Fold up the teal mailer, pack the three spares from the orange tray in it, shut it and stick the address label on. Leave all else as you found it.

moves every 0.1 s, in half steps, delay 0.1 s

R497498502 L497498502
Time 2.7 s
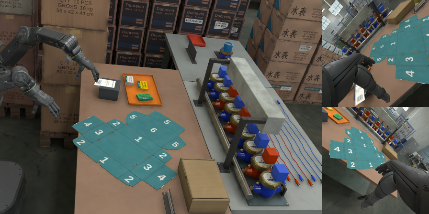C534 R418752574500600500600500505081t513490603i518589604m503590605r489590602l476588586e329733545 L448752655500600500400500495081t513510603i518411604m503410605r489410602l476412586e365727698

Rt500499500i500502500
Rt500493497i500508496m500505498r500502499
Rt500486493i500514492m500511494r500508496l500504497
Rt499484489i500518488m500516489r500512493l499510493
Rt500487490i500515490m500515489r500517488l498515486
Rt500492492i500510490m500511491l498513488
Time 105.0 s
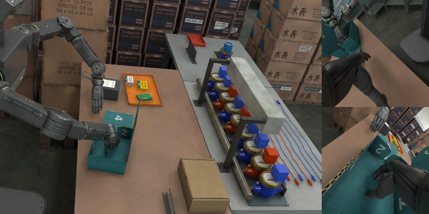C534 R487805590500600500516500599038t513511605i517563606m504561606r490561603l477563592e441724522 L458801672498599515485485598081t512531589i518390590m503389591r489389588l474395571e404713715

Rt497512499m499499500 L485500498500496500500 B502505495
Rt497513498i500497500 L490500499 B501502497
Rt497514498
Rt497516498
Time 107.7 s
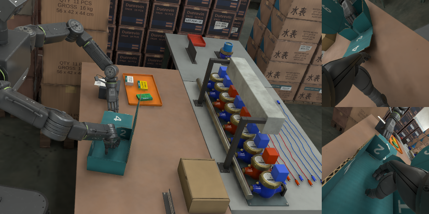C534 R488805591501600501516499599035t515513605i518561605m503560605r490561603l477563592e440724522 L478804676493598520470478593081t512531589i518390590m503389591r489389588l474395571e418716710

Rt498501500 L532482464488536496500
Rt498502500 L530474453489534497500
Rt498504500 L526468444487530498500
Rt499506500 L520466434487522498500
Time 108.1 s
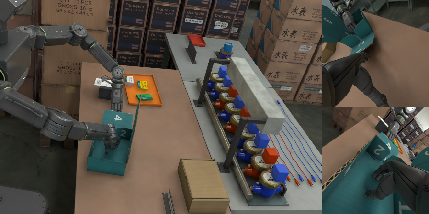C534 R488805591501600501516499599036t513512605i518561605m503560605r490561603l477563592e441724521 L485802672498599515487485598081t512531589i518390590m503389591r489389588l474395571e424718705

Rt500507500 L513462426487514498500
Rt501507500 L509460426487506498500e520490483
L504458427488502500500
Rt501506499 L503464440490500499500
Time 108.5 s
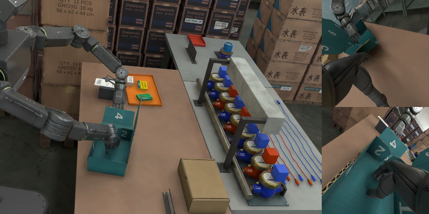C534 R488805590501600501516499599033t512515605i518561605m503560605r490561603l477563592e441724521 L488797661500600508497492600081t512531589i518390590m503389591r489389588l474395571e427718702

L499476461
hold
hold
Rt501504500
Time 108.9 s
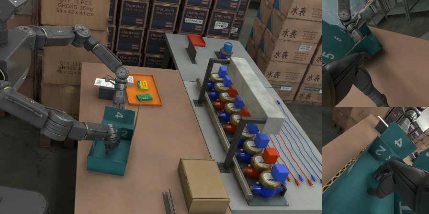C534 R488805590501600501516499599030t512518604i518561605m503560605r490561603l477563592e440724522 L488792654500600504497496600081t512531589i518390590m503390591r489389588l474395571e428716701

hold
Rt502503500 Lm501499499
R500494493502502499500
R504480483502508499500
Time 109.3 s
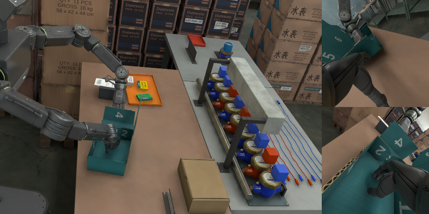C534 R488805591501600501516499599029t512519605i518561605m503560605r490561603l477563592e440724522 L488792653500600503497497600081t512531589i518390590m503390591r489389588l474395571e428716701

R510470466502516499500 Lm500498499
R514468447501526502500t500499500
R518480435501532502500t499497500 L496496498500500500500
R522496430501536502500 Lm500501500
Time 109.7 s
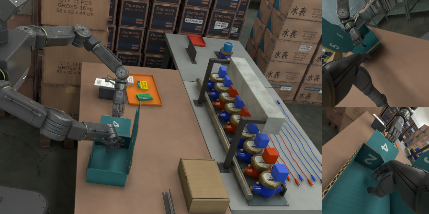C534 R490801585501600502524498597028t514520604i518561605m503560605r490561603l477563592e440721518 L488792653500600504497496600081t512531589i518390590m504389590r489389588l474395571e428716701

R520512438500532500500e493494476 L499498498
R516526453500524500500e496510490
R508528471e497514499
R504522483500508500500
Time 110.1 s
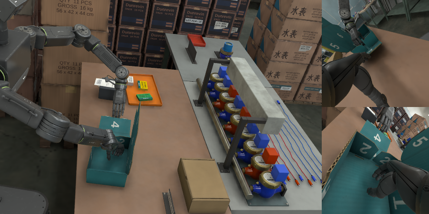C534 R493803577500600502540498592030t513518604i518561605m503560605r490561603l477563592e438719513 L488792653500600503497497600081t512531589i518390590m504390591r489389588l474395571e428716701

hold
hold
hold
hold
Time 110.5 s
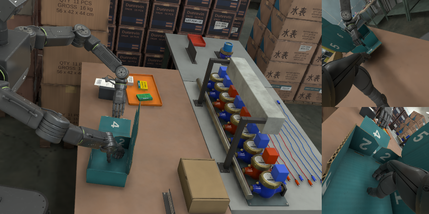C534 R493805575500600502542498591029t513519604i518561605m503560605r490561603l477563592e438720513 L488792653500600503497497600081t512531589i518390590m504390591r489389588l474395571e428716701

L489512502504496500500
R496498498 L482526504510492501500
R497480495t498498501 L473542505515490502500
R496460486502498499500 L471550502518492503500m500498500
R498448466502496499500t499500500 L476540499514496501500
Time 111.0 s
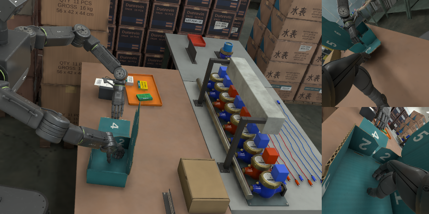C534 R493804575500600501542499591030t513518604i518561605m503560605r490561603l477563592e438719513 L486795654499600507494493600081t512531589i518390590m503390591r489389588l474395571e428717702

R499452444500492500500t500501500
R499470423500490500500
R500488416500490500500
R500510425500492500500t501500500
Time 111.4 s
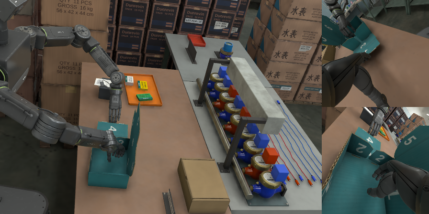C534 R494797568501600502539498592030t512518605i518561605m503560605r490561603l477563592e436716506 L484800654499599513492487599081t512531589i518390590m503389591r489389588l474395571e428717701

R500528443500494500500e483530484
R500542465
R498548482
R499538494
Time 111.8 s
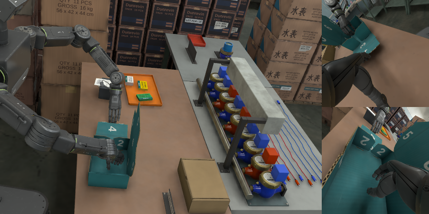C534 R494800558500600502536498593030t513518605i518561605m503560605r490561603l477563592e432721502 L484801654499599513492487599081t512531589i518390590m503389591r489389588l474395571e428717701

Lm500501500
hold
hold
hold
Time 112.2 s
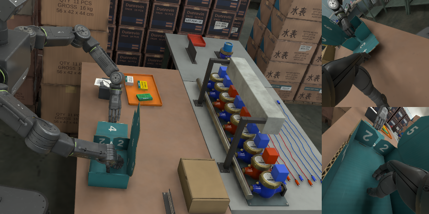C534 R494805557500600502536498593030t513518605i518561605m503560605r490561603l477563592e432724503 L483800654499599513492487599081t512531589i518390590m503390591r489389588l474395571e428717701

hold
Rt499500500
hold
L497498499
hold
L498498501
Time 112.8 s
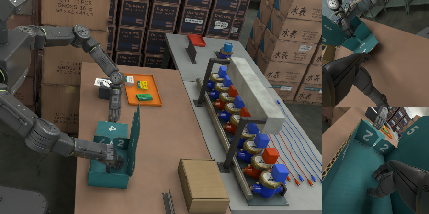C534 R494805557500600501536499593030t513518605i518561605m503560605r490561603l477563592e432724503 L483801654499599513492487599081t512531589i518390590m503390591r489389588l474395571e428717701

hold
hold
hold
L485506495504492500500
L473514491507486500500
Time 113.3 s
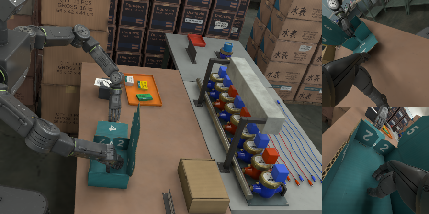C534 R494805557500600501536499593030t513518605i518561605m503560605r490561603l477563592e432724503 L483800655499599513492487599081t512531589i518390590m503390591r489389588l474395571e428717701

L465516482507482500500
L469514472506484501500e505488497
L481498462498494501500e511488491
L496480455493504500500e513492490
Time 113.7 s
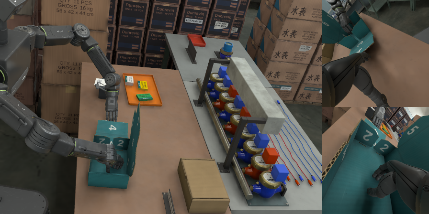C534 R494805557500600501536499593030t513518605i518561605m503560605r490561603l477563592e432724503 L479803652497599517484483597081t512531589i518390590m503390591r489389588l474395571e427716702

Rt499501499 L505468447490506499500m500499500
R496506500 L510460440489506497500
L512458432489502497500
Rt502504500 L510460425487502498500
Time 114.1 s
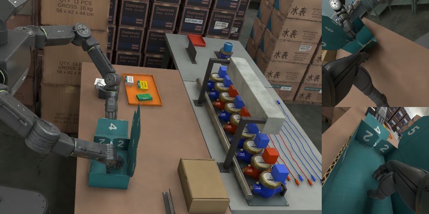C534 R494805557500600501535499593032t510516604i518561605m503560605r490561603l477563592e432724503 L480798644498599512486488598081t512531589i518390590m503389591r489389588l474395571e429715701

L509462424487500498500
Rt503504500 L510466428487500498500e524496474
Rt503504500 L505476447m500500499
L504486469
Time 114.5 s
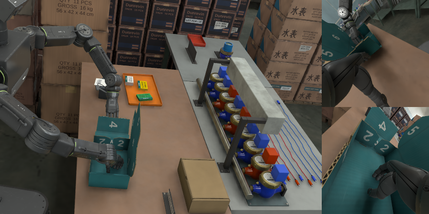C534 R494805557500600501535499593031t511517604i518561605m503560605r490561603l477563592e432724503 L481793633499600505486495599081t512531589i518390590m503390591r489389588l474395571e432714698

Rt503504500
Rt503504501i499499500 L499498494
hold
Lm500498499
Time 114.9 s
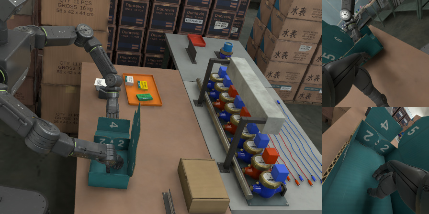C534 R494805557500600501536499593030t512518605i517560605m503560605r490561603l477563592e432724503 L482792630499600503486497599081t512531589i518390590m503390591r489389588l474395571e433713697

Rt503503500
Ri501501500
hold
hold
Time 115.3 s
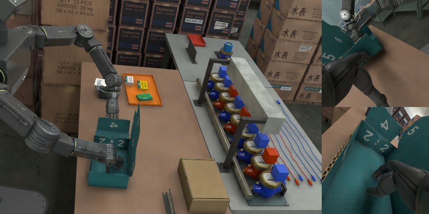C534 R494805557500600501535499593029t513519605i517560605m503560605r490561603l477563592e432724503 L482792630499600503486497599081t512531589i518390590m503390591r489389588l474395571e433713697

Rt502502499 Lm501498499
L500498496500500500500t500496504i500504504m500503503r500504503l502504504
L502490485496502500500i500506504m500504504r500505504l502505505
Rt501501500 L505482474494502499500t500496504i500506505m500505504r500504504l502505505
L505476466494502499500t500497502i500506504m500504503r500504504l500505505
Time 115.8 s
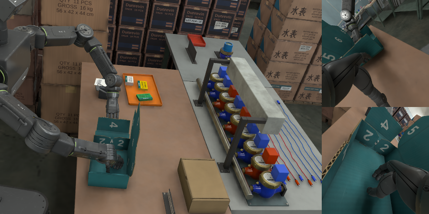C534 R494805557500600501535499593030t514519604i518561605m503560605r490561603l477563592e432724503 L482791630499600503486497599081t513529591i517393593m503393594r489392590l476400576e433713697

L503472463t500498502i500505504m500504504r500504504l500505504
L504470460t500498502i500506504m500504504r500506504l500505504
L502468457t500497502i500505503m500504503r500506504l500504503
Rt500501500 L503468451t500496502i500506503m500505503r500506504l500504503e524480471
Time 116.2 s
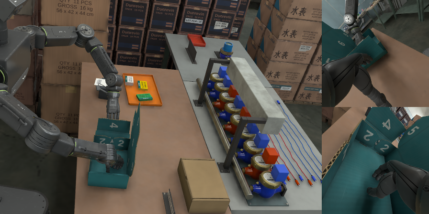C534 R494805557500600501535499593030t514519604i518561605m503560605r490561603l477563592e432724503 L483788624500600500487500599081t513525595i517400598m503400599r490398595l477407582e434713695

L502470447t500495503i500505503m500505503r500505503l500506504
L502470442t500495503m500504502r500506503
Rt500500501 L502474438t500496502i500503502m500504502r500506503l500504502
L502476431t500496502i500503502m500504502r500505503l500503502
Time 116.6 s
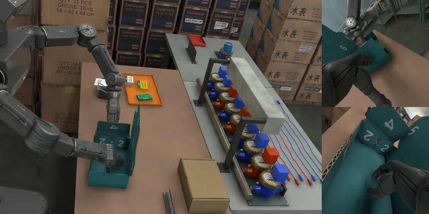C534 R494805557500600501535499593029t513519604i518561605m503560605r490561603l477563592e432724503 L483783617500600500487500599081t513520598i517407602m503408603r490405599l477413586e438709691

L503482428t500496503i500503502r500504502l500501500
L505486424t500496503i500502502m500503501r500505501l500499500e533490442
L503496425t500495503i500502501m500505500r500505500e530492442
L502508435t500493503i500506500r500505500
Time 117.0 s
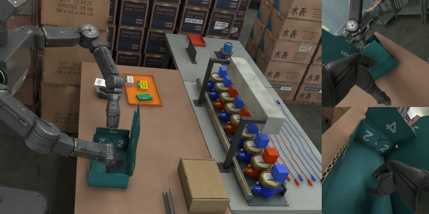C534 R494805557500600501535499594030t513518605i518561605m503560605r490561603l477563592e432724503 L484780606500600500487500599081t512515601i517414605m504412605r490411602l477415587e442707684

L502518447t500493503m500505500r500505500
L509524461500502500500i501501499m500505500r500505500
L516528473500504500500t500495501i501503500m500505500r500505500l500501500
L522528482500506500500i500504500m500505500r500505500
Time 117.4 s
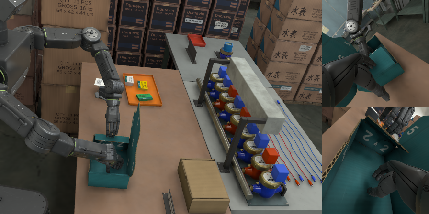C534 R494805557500600501535499593030t513518605i518561605m503560605r490561603l477563592e432724503 L485782597500600500487500599074t513508604i517422606m504421605r490418602l477414587e446708676

L524530485500506500500i500504500m500505500r500505500l500499500
Rt500499500 L521532489500506500500t500497500i500503500m499505501r500505500l500498499
L521534492t500497500i500504500m499505501r500505500
L518536496t500497500i500504500m499505501r500505500l499500500
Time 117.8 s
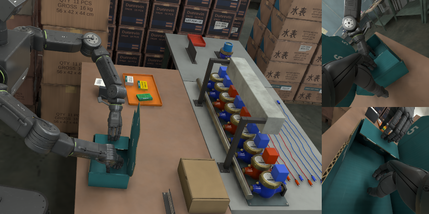C534 R494805557500600501536499593029t513519605i518561605m503560605r490561603l477563592e432724503 L488786594499600500490500600064t513503605i518426606m504428605r490424602l477414587e447713672

Rt500499500 L518536498t500497500i500504500m500505500r500505500
L514536501i500504500m500505500r500505500
L514534501501500497500t500498500i500504500m500502500r500505500
L515536505t500498500i500505500m500500501r500505500l501500500
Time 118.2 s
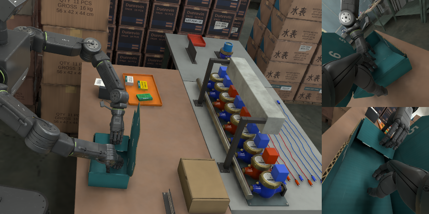C534 R494805557500600501536499593030t512519604i518561605m503560605r490561603l477563592e432724503 L491791593499600500491500600055t513499605i518431606m504433605r490431602l476414587e447718668

Rt501498500 L515532505502500496500t500498499i500505499r500505500
L511528507504500495500i500500499r500505500l500496498
L510524505505500492500t500497500i500499500r500505500
L506516506t500494500m500500499r500499500
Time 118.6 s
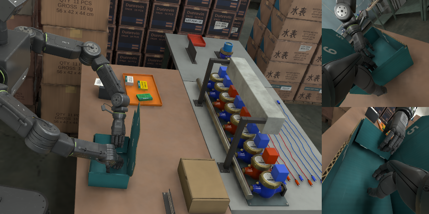C534 R494805557500600501536499593030t513518604i518561605m503560605r490561603l477563592e432724503 L493796593501600500491500600051t513497604i518435605m504433606r490436602l477413586e447722666

hold
Lt500495500
Rt500498501 Lt500495500
Lt500495500
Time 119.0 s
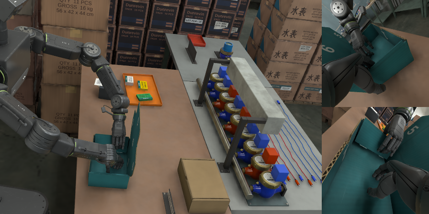C534 R494805557500600501535498593030t513518604i518561605m503560605r490561603l477563592e432724503 L494798594503600502492499600046t513491604i518433605m504432605r490435602l476410585e447723666

Lt500496500
Lt500496500
Lt500496500
hold
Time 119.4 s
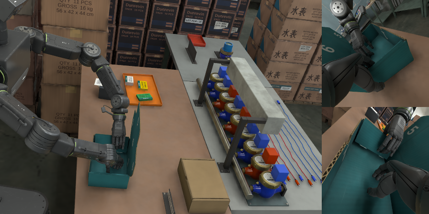C534 R494805557500600501536499593030t513518604i518561605m503560605r490561603l477563592e432724503 L494798594504600502491499600041t513485605i518433605m504432605r490435602l476410584e447723666

Lt499497500
Lt499497500
L499502503502500499500t500497500
L499504503503500498500t500497500e503492493
Rt500497501 L499504503505500497500t500497500
L501504502t500497500
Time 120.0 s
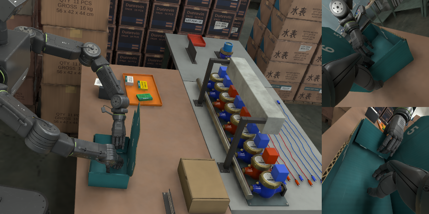C534 R494805557500600501536499593030t513518604i518561605m503560605r490561603l477563592e432724503 L494798594504600502492498600036t513480605i518433605m504432605r490434602l476410584e447722666

Lt500497500
Lt500497500
Lt500497500
Lt500497500
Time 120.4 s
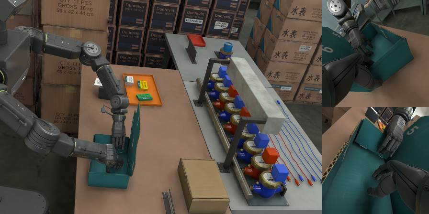C534 R494805557500600501535499593030t513519605i518561605m503560605r490561603l477563592e432724503 L494798594505600504492497600032t513477605i518432605m504432605r490434602l476410584e448721665

Rt500496500 L499506503i499500500
L499512503t500498500
L500516504502502499500
L500520504t500497500m500500501r499500500
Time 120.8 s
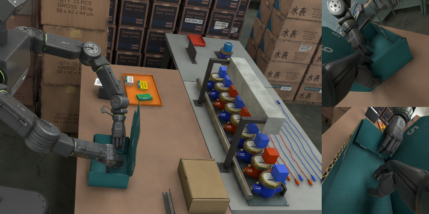C534 R494805557500600501535499593030t512518604i518561605m503560605r490561603l477563592e432724503 L494799594505600504492497600030t513474605i518432605m504432605r490434602l476410584e448721665

L500522504t500494498i500505500m500502500r500501500l500502501
L499522503503502501500t502481492i500512498m500506499r500503500
L499524503t504471485i500519497m500510498r500505499
L501524502502502499500t504472485m500509498r500506499
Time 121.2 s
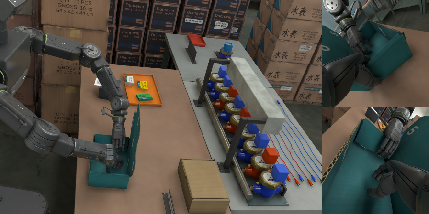C534 R494805557500600501535498593030t512518604i518561605m503560605r490561603l477563592e432724503 L495801595506600504493496600025t513471604i517434605m504433605r490434602l476412585e447723664

Rt501497500 L501526497502504499500t503475487i500515497m500507499r500506499l500499499
L500526496503504498500t503479490i499514497m500506499r500505499
Rt503500500 L500522496506506499500t503480490m500504499r500503500
Rt503502500 L500514496510510496500r500502500
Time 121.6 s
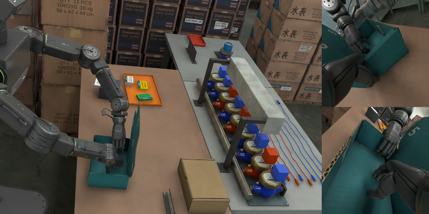C534 R494805558501600501535499594034t511514604i518561605m503560605r490561603l477563592e432724503 L495803596507600505494496600009t513462600i518441604m504440604r490440601l476412585e447725663

Rt503502501 L501506497511514495500
Rt504503501 L501502497511514495500r500499501
Rt504504501 L501500497510512496500
Lr500498501
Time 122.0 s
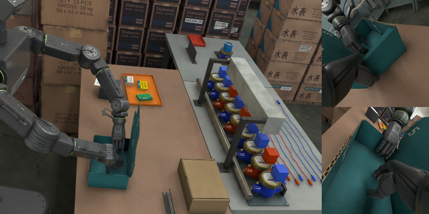C534 R494805557501600501535499593033t512515605i518561605m503560605r490561603l477563592e432724503 L495803596509599509500491600007t514461600i517442604m504441603r490441601l476411585e448724662

Rt503504500 L500502496503504498500t502479489i500513496m500504499r500504499
Rt503504499
Rt503505499 Lr500504499
Lr500503500
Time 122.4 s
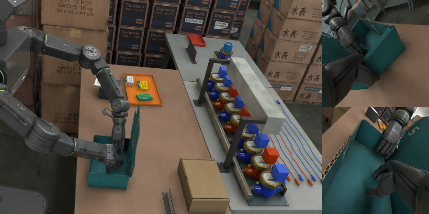C534 R494805557501600501535499593032t512516605i518561605m503560605r490561603l477563592e432724503 L495803596510599511503489599006t514461600i517442604m504442603r490443601l476411585e448724661

Lt502479488m500503500r500502500
Rt503506500e496516500 Lr500501500
Re488530496 Lr500499500
Re481546493
Re474558492 Lr500501500
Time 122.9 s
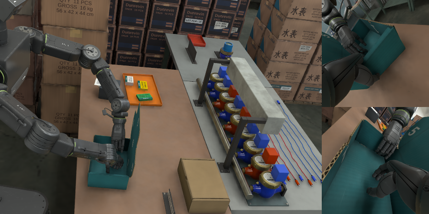C534 R494805557500600501535499594030t514518605i518561605m503560605r490561603l477563592e432725503 L496803596511599511503489599006t514461601i517442604m504442604r490443602l476411585e448724661

Rt502504499e472564496 Lr500502500
R498506501e472566501
R498500501t501506499i500498500m500498500r500497500l500498500e471562502 Lm500504499r501500500
R493464504502506499500t499505500i500495500m500495500r500495500l500495500e474530485 Lr500499500
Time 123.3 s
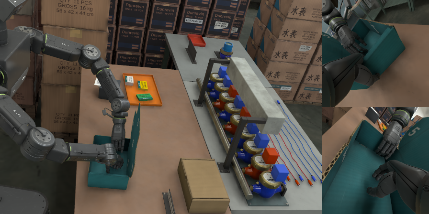C534 R494805558500600501535499594030t514519604i518561605m503560605r490561603l477563592e428733501 L496803596511599511503489599006t514460600i517442604m504442604r489443602l476411585e448724661

R487418510502514499500t499501500i500497500m500498500 Lt502479487i500514496m500505498r500503499
R483380518502522499500t499506499i500496499m500498500 Lt502480488i500515496r500505499
R476368526503530501500t501515496i499492498m500496499 Lr500504499
R467388546507540503500t499500500i500499500m500499500
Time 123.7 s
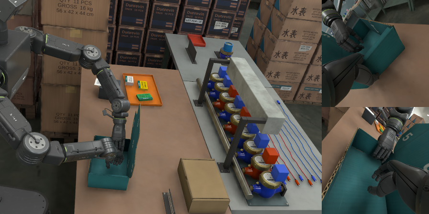C534 R493796559501600502540498592021t513523604i518557605m503557605r490556603l476558592e424734497 L496803595511599511503489599004t514459600i518442604m504442604r490444602l476411585e448723661

R459414563511552507500t500504499i500497500m500498500
R450442583517564508500t499492502i500503501m500501501
R447460596521574511500
R442472604523578511500
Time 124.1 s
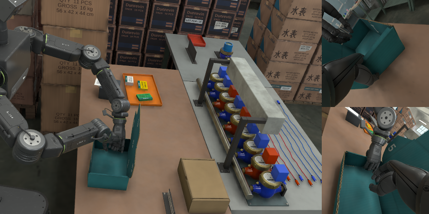C534 R488781567499600506562496579013t513529603i518553605m503555605r490556602l476558592e423728492 L496803595511599511503489599004t514459600i518442604m504442604r489444602l476411585e448723661

R444478607525578510500
R452492609523572507500
R465504606519562505500
R477510580514544503500
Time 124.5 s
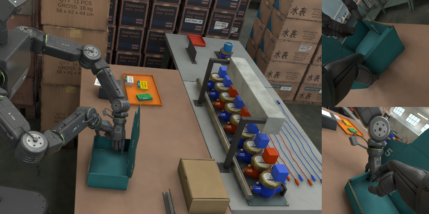C534 R479777583498598517588493548020t512523604i517555605m503556605r490556602l477558592e425734497 L496803595511599511503489599004t514459600i518442604m504442604r489444602l476411585e448723661

hold
R494504520
L497504499
hold
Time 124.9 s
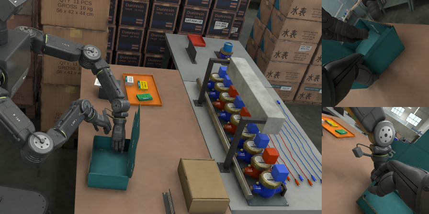C534 R476778594501597523595492530020t512523604i517555605m503556605r490556602l477558592e427740505 L496803595511599511503489599004t514459600i518442604m504442604r489444602l476411585e448723661

hold
R498518497
R498532492498498501500e495506496 Lt501484492i499511497m500504499r500502500
R498540492e493508497 Lt501488494i499509498m500503499l500499500
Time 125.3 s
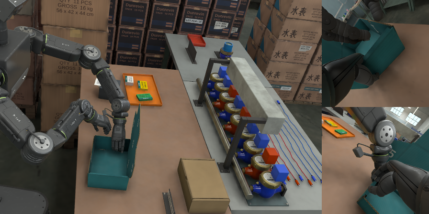C534 R476780594501597523595492530020t512523604i517555605m503556605r490556602l477558592e427741505 L496803595511599511503489599004t514459600i518442604m504442604r489444602l476411585e448724661

R499536494 Lt500490495m500502499r500501500
R498532497 Lt500492496i500507498
R499530498 Lt500493497m500501499l500502501
R497534499 Lt500494498i500506499m500501500
